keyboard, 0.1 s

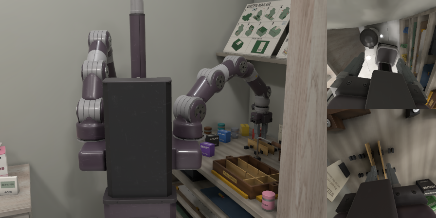R 477 526 1676, 0 100 0, -93 -1 -36, 30. L -260 472 1695, 0 100 0, 100 0 2, 94. Base. Camera 605, 0 22 97, 100 1 0

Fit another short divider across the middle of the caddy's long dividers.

R> a1 f7 s2
